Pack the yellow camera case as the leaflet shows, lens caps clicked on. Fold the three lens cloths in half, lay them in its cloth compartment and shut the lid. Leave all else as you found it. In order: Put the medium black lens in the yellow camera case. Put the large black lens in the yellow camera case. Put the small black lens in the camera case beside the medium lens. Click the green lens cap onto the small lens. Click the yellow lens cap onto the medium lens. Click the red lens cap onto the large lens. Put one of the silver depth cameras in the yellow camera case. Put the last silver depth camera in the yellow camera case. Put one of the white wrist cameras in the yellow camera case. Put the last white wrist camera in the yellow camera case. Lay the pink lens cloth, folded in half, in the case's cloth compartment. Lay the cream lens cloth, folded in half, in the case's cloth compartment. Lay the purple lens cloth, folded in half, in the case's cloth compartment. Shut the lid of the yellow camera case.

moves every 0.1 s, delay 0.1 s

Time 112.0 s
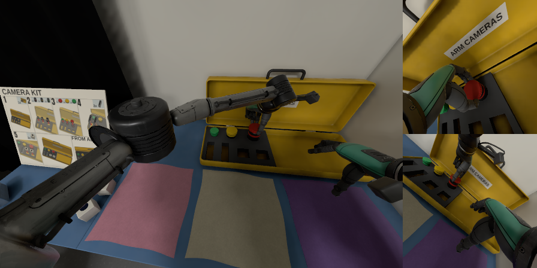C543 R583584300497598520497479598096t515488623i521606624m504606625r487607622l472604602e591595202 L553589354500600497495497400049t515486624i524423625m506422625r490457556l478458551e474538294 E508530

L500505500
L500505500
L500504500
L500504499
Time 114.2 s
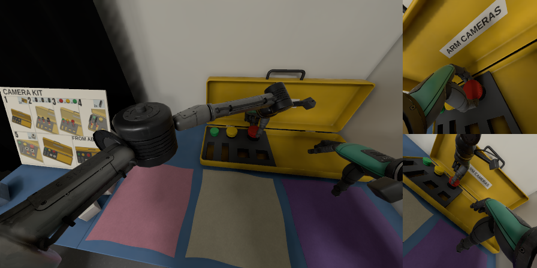C543 R583584300497598521497479598096t515488623i521606624m504606625r487607622l472604602e591595202 L553593355500600498495498400047t514485624i524424625m507422625r490457556l478459551e475540294 E508530

L499506500t504465490i498518496m499518495l500499499
L499503500t504467492i498516497m499517496
L500501499t504469493m499516496
L500499499t503470493i498515497m500515496
L500497499t503471493
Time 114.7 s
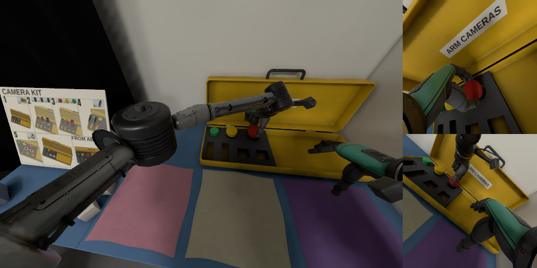C543 R583584300497598520497479598096t515488623i521606624m504606625r487607622l472604602e591595202 L553593354500600498495498400048t516486624i524424625m506422625r490457556l478458551e475540294 E508530

L499496500t502471494m500514497
L500494500i499515498
L500493499t501472494
Li499514498
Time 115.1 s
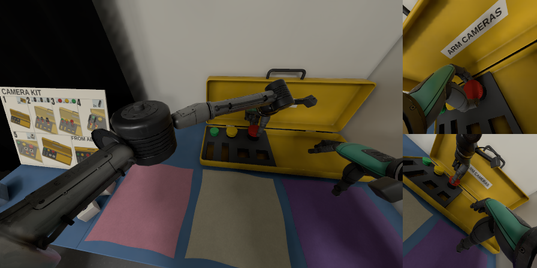C543 R583584300497598520497479598096t515488623i521606624m504606625r487607622l472604602e591595202 L553592354500600497495497400048t516486625i524423625m506422625r490457556l478458551e474539294 E508530

L500497499
hold
hold
L500501500
L500503500
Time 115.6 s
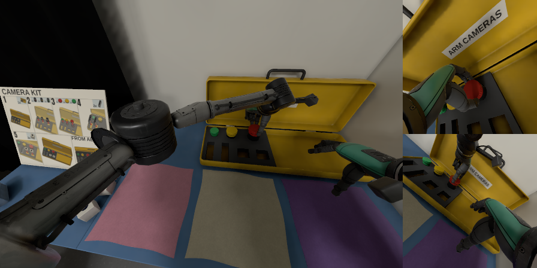C543 R583584300497598520497479598096t515488623i521606624m504606625r487607622l472604602e591595202 L553591354500600497495497400048t516486624i524423626m506422625r490457556l478458551e474539294 E508530

L500505499
L499504499t500479496i499511498m500511497
Lt500493499i499504499m500504499
Lt500501500i500499500m500499500
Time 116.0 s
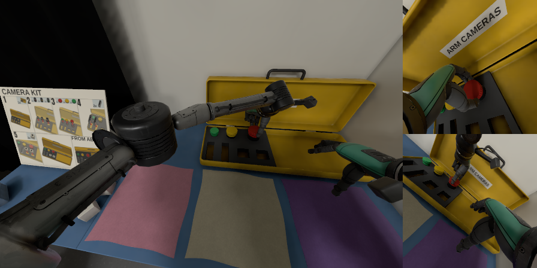C543 R583584300497598520497479598096t515488623i521606624m504606625r487607622l472604602e591595202 L553593354500600497495497400048t516486624i524423626m506422625r490457556l478458551e474540294 E508530

L500501500t500501500
Lt500501500i500498500m500498500
Lt500501500i500498500m500497500
Lt500505500i500494500m500494500r500501501l500501501
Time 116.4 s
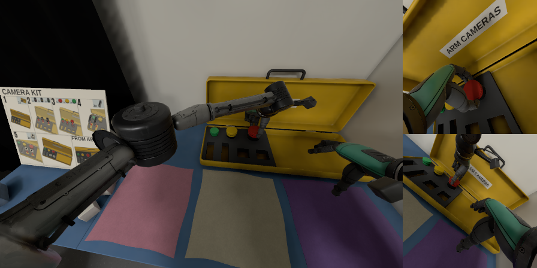C543 R583584300497598520497479598096t515488623i521606624m504606625r487607622l472604602e591595202 L553593354500600497495497400053t516489624i524421626m506420625r490457556l478458551e475540294 E508530

Lt500506500i500493500m500494500r500500503l501503503
Lt499504500i500495500m500497500r500501504l501503506
Lt499501500r500503505l500501504
L500498500t500499500r500502506l500500502
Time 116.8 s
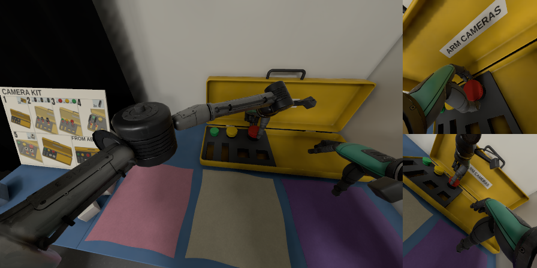C543 R583584300497598520497479598096t515488623i521606624m504606625r487607622l472604602e591595202 L553593354500600497495497400064t516494624i524415626m506414625r490458559l478460554e475540294 E508530

L500492500l500500502
L500486499t500499500r500499503
L500483499t500499500r500500502
L500484499l501500502
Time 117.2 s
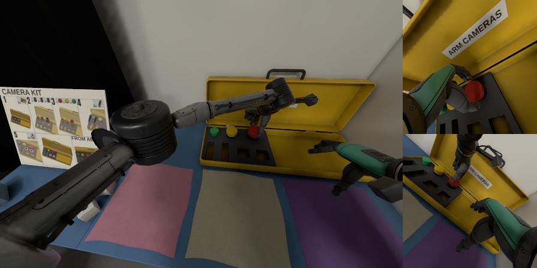C543 R583584300497598520497479598096t515488623i521606624m504606625r487607622l472604602e591595202 L553590354500600497495497400063t515493624i524414626m506415625r490460564l478461557e474539294 E508530

L500490500e498492500
hold
Ll500500501
hold
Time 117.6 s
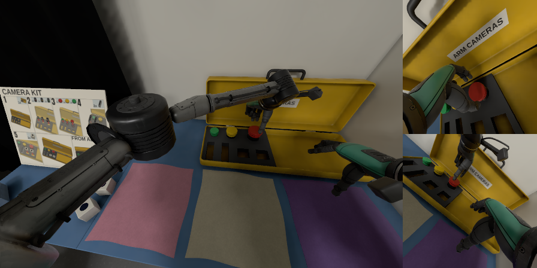C543 R583584300497598521497479598096t515488623i521606624m504606625r487607622l472604602e591595202 L553586354500600497495497400063t515492624i524414626m506415625r490460566l479461559e474536294 E508530

L497499499500501500500t500497500i500502500m500503500
L485496494500505500500t500495500i500504500m500505500
L471493489501509500500i500504500
L463491485501512499500t500496500i500505500m500505500
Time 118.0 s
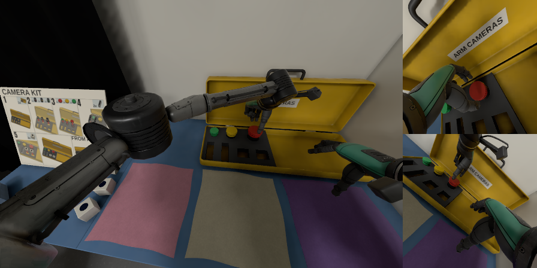C543 R583584300497598520497479598096t515488623i521606624m504606625r487607622l472604602e591595202 L550585353500600497492497400059t515490624i524416626m506417625r490460566l478461559e470536296 E508530

L461491484500512499500t500496500i500505500m500505500
L462491484500512500500t500496500i500505500e447497505
L463492485500512501500t499500500i500501500m500501500e450495501
L462492485500513501500t500493499i499504499m500504499r500500499l501500499
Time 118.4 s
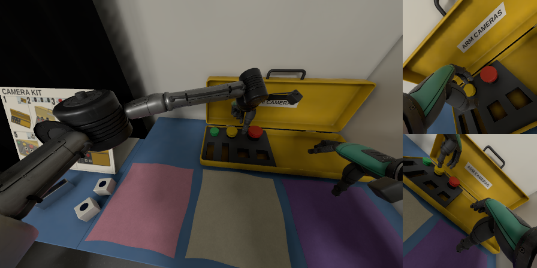C543 R583584300497598521497479598096t515488623i521606624m504606625r487607622l472604602e591595202 L535582347501600499476500403048t516485624i524422626m506423625r490460566l478461559e447536300 E508530

L459493485500513500500t500499500i500501500m501500500r500500501l501500500
L456495484500515500500t500495500i500503500m500502500r500499500
L454497484500517500500t500501500i500499500m500498500r500500501l500500501
L452499483499518500500m500499500e445499478
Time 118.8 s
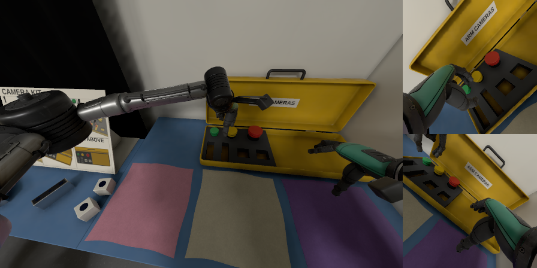C543 R583584300497598521497479598096t515488623i521606624m504606625r487607622l472604602e591595202 L518579340500600501458501409043t515482624i524424625m506425625r490460566l479461559e425536298 E508530

L451500483499518500500
L450500483499518500500
L450501483499518501500
L450500483499518501500
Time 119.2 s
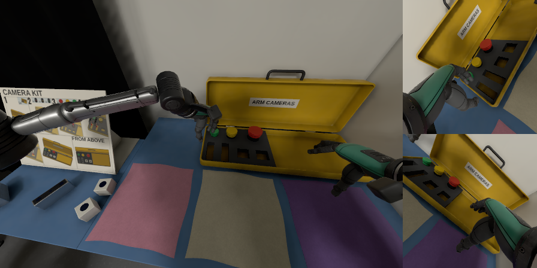C543 R583585300497598521497479598096t515488623i521606624m504606625r487607622l472604602e591595202 L498579333500600501436501423044t515483624i524424625m506424625r490460566l479461560e402537287 E508530

L450500483499519500500
L450500483499519500500
L450500484499518500500
L450500483499518500500
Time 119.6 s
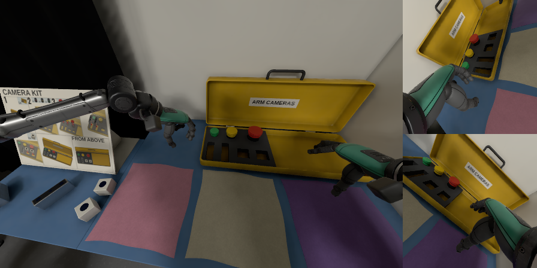C543 R583585300497598521497479598096t515488623i521606624m504606625r487607622l472604602e591595202 L475579325500600501417501445044t515483624i524424625m506424625r490460566l479461560e383536266 E508530

L450500483499518500500
L450500483499519500500
L450500484499519499500
L450499484499518499500
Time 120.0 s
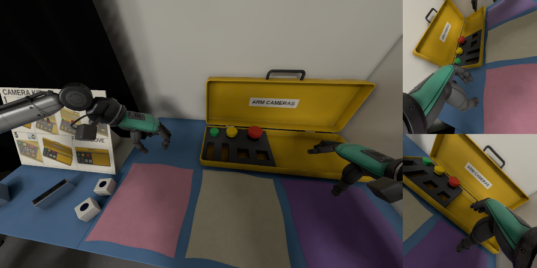C543 R583585300497598521497479598096t515488623i521606624m504606625r487607622l472604602e591595202 L457579319500600501406500465044t515483624i524424625m506424625r490460566l479461560e376534253 E508530

L450500483499518500500
L450500483499518500500
L451501484499518500500e496498480
L451503485499518500500e497500485
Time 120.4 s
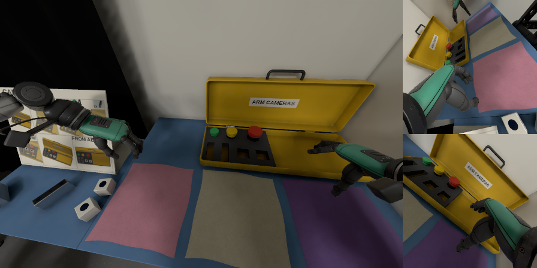C543 R583585300497598521497479598096t515488623i521606624m504606625r487607622l472604602e591595202 L436579311500600501401500490044t515483624i524424625m506424625r490460566l479461560e373531239 E508530

L452504485499517500500e498501486
L452504486500516500500
L452505485500516501500
L453506485499517501500
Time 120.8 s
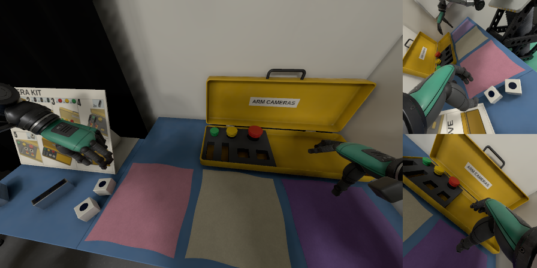C543 R583584300497598521497479598096t515488623i521606624m504606625r487607622l472604602e591595202 L414580304501600501401501517044t515483624i524424625m506424625r490460566l479461560e372530231 E508530

L453506486499516501500
L453506486499516500500
L453506486500516500500
L456506487500516501500
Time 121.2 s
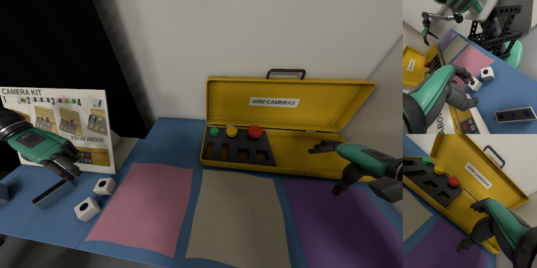C543 R583584300497598520497479598096t515488623i521606624m504606625r487607622l472604602e591595202 L397582298501600501407500536044t515483624i524424625m506424625r490460566l479461560e372530230 E508530

L461507489499515501500
L469510493499510501500
L478512496
L486513499
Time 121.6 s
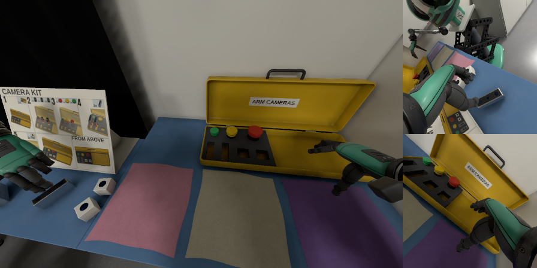C543 R583584300497598520497479598096t515488623i521606624m504606625r487607622l472604602e591595202 L380586294501600501416500554044t515483624i524424625m506424625r490460566l479461560e372530230 E508530

L491513500
L495513501
L497513501
L498513500
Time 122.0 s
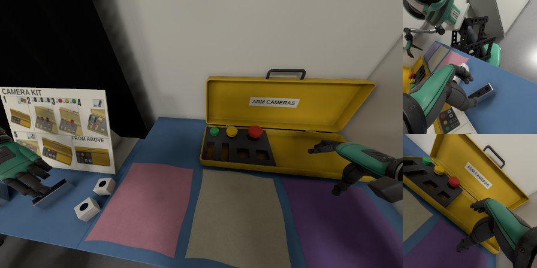C543 R583584300497598521497479598096t515488623i521606624m504606625r487607622l472604602e591595202 L377591293500600500416500554044t515483624i524424625m506424625r490460566l479461560e372530232 E508530

L499512500
L500508500
hold
hold
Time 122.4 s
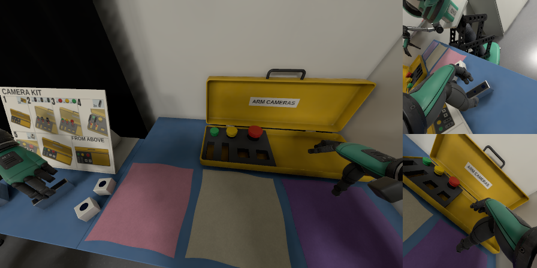C543 R583584300497598520497479598096t515488623i521606624m504606625r487607622l472604602e591595202 L376596294500600500416500554044t515483624i524424625m506424625r490460566l479461560e372531233 E508530

hold
hold
L498502500500499500500
L496505501
L497507501500499500500
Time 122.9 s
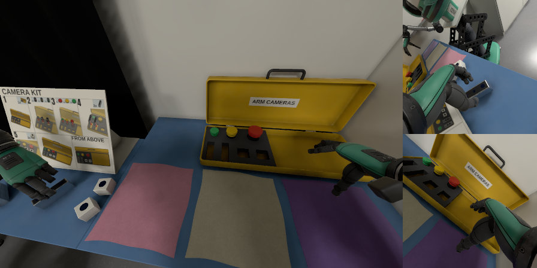C543 R583584300497598520497479598096t515488623i521606624m504606625r487607622l472604602e591595202 L376597294500600500416500554044t515483624i524424625m506424625r490460566l479461560e372531233 E508530

L499507501
L500507500
L500507500
L500505500
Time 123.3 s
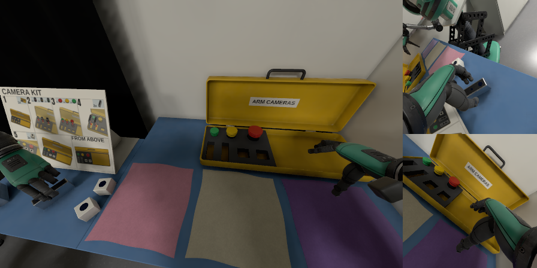C543 R583584300497598520497479598096t515488623i521606624m504606625r487607622l472604602e591595202 L375600294500600500415500553044t515483624i524424625m506424625r490460566l479461560e372531234 E508530

hold
hold
L500499499t500497500i500502500m500502500
Lt500495500i500504500m500505500
Li500504500
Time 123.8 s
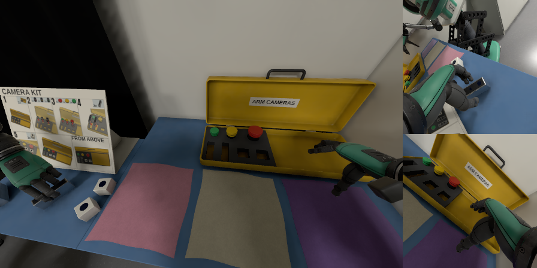C543 R583584300497598520497479598096t515488623i521606624m504606625r487607622l472604602e591595202 L375601294500600500415500553044t515482624i524424625m506424625r490460566l479461560e372531234 E508530

Lt500496500i500504500m500505500
Lt500497500i500504500m500505500
Lt500497500i500504500
Lt500497500i500504500m500505500
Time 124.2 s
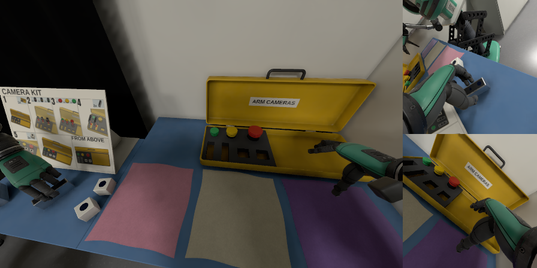C543 R583584300497598520497479598096t515488623i521606624m504606625r487607622l472604602e591595202 L375601294500600500415500553033t515477624i524429625m506430625r490460566l479461560e372531234 E508530

Lt500497500i500504500m500505500
Lt500496500i500504500m500499500
Li500504500m500498500
Lt499496500i500504500
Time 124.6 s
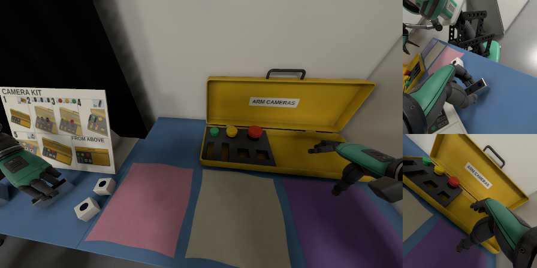C543 R583584300497598520497479598096t515488623i521606624m504606625r487607622l472604602e591595202 L375600294500600500415500553025t516474624i524434625m506434625r490460566l479461560e372531234 E508530

L500500500t500496499i500502499m500504499r500500499
Lt501488497i499506498m500508498r500500497l500500498
Lt502480493i498510496m499512496l501500497
Lt502479493i498511497r500500497
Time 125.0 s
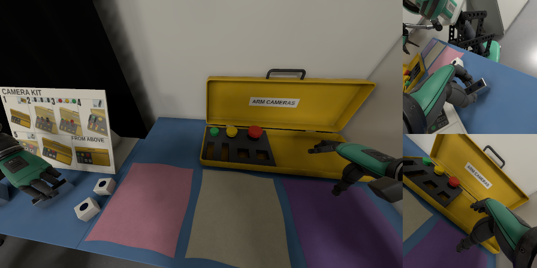C543 R583584300497598520497479598096t515488623i521606624m504606625r487607622l472604602e591595202 L375601294500600500415500553023t515472624i524435625m506434625r490460565l479461559e372531234 E508530

Lt502479493i499512497m499511496r500500497l501499497
Lr500500497
Lr500500497l500500498
Lr500500497l500500498
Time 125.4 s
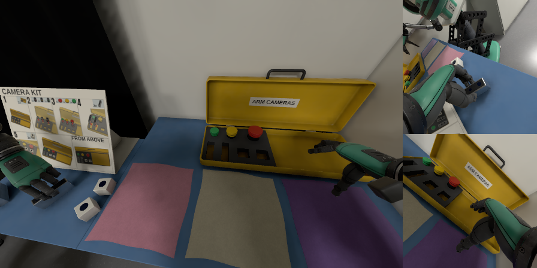C543 R583584300497598520497479598096t515488623i521606624m504606625r487607622l472604602e591595202 L375601294500600500415500553021t516471624i524435625m506435625r490460562l479460556e372531234 E508530

L500498500
L500491500r500499497l500499498
L500484500
L503480500
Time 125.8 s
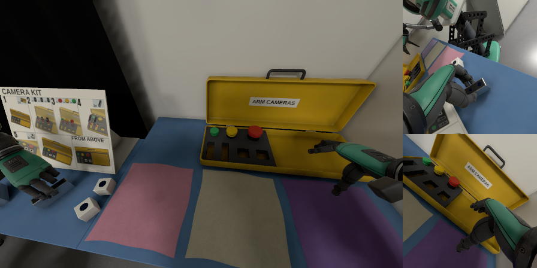C543 R583584300497598520497479598096t515488623i521606624m504606625r487607622l472604602e592595202 L375598294500600500415500553021t516471624i524436625m506435625r490460558l479460553e372531233 E508530

L507480501r500499499l500499498
L512481502
L517483503
L522485504i498511496r499499499
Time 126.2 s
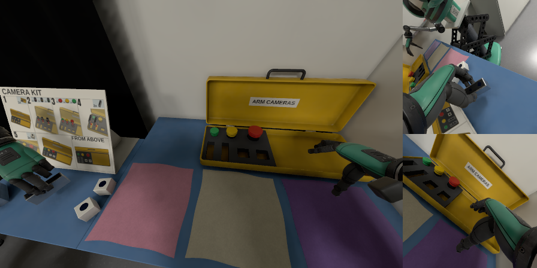C543 R583584300497598520497479598096t515488623i521606624m504606625r487607622l472604602e591595202 L379591295500600500415499553021t516471624i524436625m506435625r490459557l478458551e372530232 E508530

L525486505
L529487506
L532488506
L536492508500498500500
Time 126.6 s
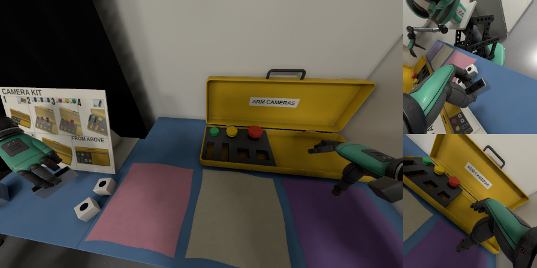C543 R583584300497598520497479598096t515488623i521606624m504606625r487607622l472604602e591595202 L390585297500600500415499553021t515471624i524436625m506436625r490458556l478458551e372530233 E508530

L540495510500496500500
L544497511500495499500
L547498511500495499500
L548499511500495500500
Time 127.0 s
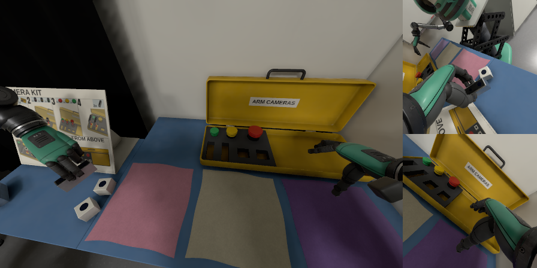C543 R583584300497598520497479598096t515488623i521606624m504606625r487607622l472604602e591595202 L405583301500600500413499549021t515471624i524436625m506436625r490458556l478458551e372531236 E508530

L548500511500496500500
L547500512501495500500
L547499512501495499500
L548499512500495499500
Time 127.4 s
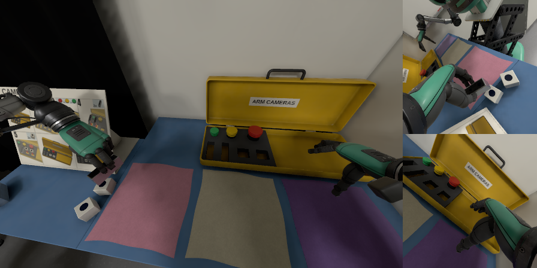C543 R583584300497598520497479598096t515488623i521606624m504606625r487607622l472604602e591595202 L425583306499600500410499543021t515471624i524436625m506436625r490458556l478458551e374533245 E508530

L548499512500495500500e509502528
L548499512501495500500
L548499512501495500500
L548500511500495499500
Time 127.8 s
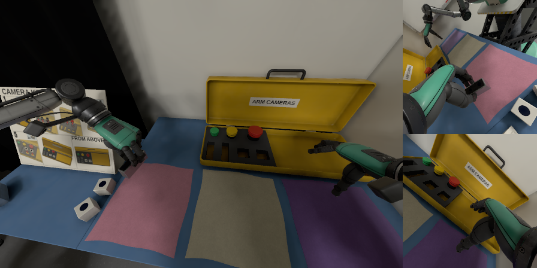C543 R583584300497598520497479598096t515488623i521606624m504606625r487607622l472604602e591595202 L445583311499600500407499537021t515471624i524436625m506436625r490458556l478458551e378535256 E508530

L547499512501495500500
L547499512501495500500
L548500512501495500500
L548500512501495499500
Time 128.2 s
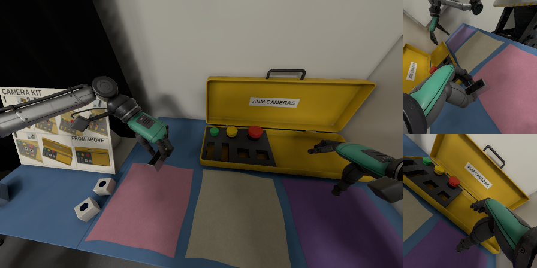C543 R583584300497598520497479598096t515488623i521606624m504606625r487607622l472604602e591595202 L465583316499600500405499530021t515471624i524436625m506436625r490458556l478458551e385537269 E508530

L548499513501495499500e526500529
L547499513501495500500e528498528
L547499513501495500500e531499527
L548500512501495500500e533500525
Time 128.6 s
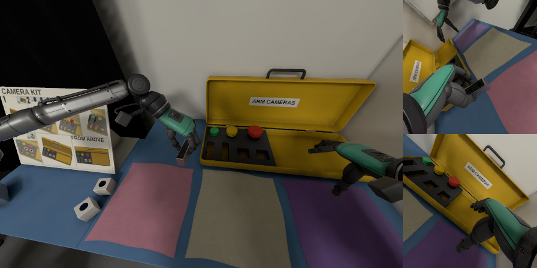C543 R583584300497598520497480598096t515488623i521606624m504606625r487607622l472604602e591595202 L485583321500600500403500523021t515471624i524436625m506436625r490458556l478458551e396537282 E508530

L547500512501495500500e534499523
L544501512501495500500e534499520
L541502512501495500500e533500517
L534504512e529501513
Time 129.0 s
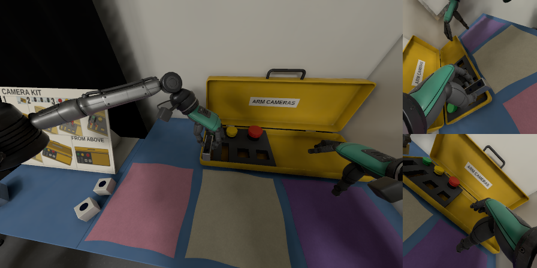C543 R583584300497598520497479598096t515488623i521606624m504606625r487607622l472604602e591595202 L505583327500600500401500516021t515471624i524436625m506436625r490458556l478458551e411537292 E508530

L527507511e525502510
L520509510
L515510508
L510510506
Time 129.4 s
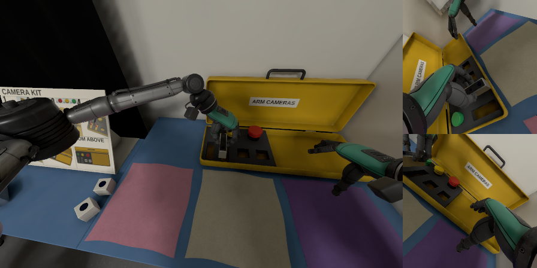C543 R583584300497598520497479598096t515488623i521606624m504606625r487607622l472604602e591595202 L517586331499600500401499514021t515471624i524436625m506436625r490458556l478458551e422538297 E508530

L506510504
L502507502
hold
hold
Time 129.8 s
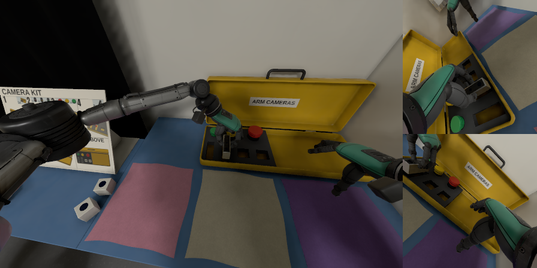C543 R583584300497598520497479598096t515488623i521606624m504606625r487607622l472604602e591595202 L520590333499600500401499514021t515471624i524436625m506436625r490458556l478458551e426540297 E508530

hold
hold
L499501502501499499500
L499503503
L499505502501500500500
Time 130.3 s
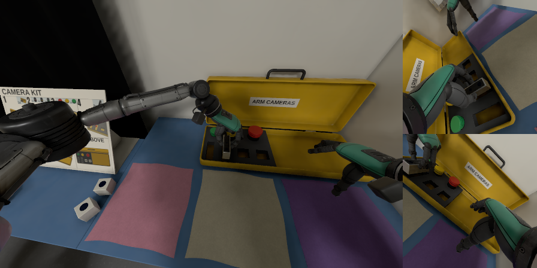C543 R583584300497598520497479598096t515488623i521606624m504606625r487607622l472604602e591595202 L520591333500600501401500513021t515471624i524436625m506436625r490458556l478458551e425540297 E508530

L500506501
L500507500
L500506500
L500505500t501479493r500499500
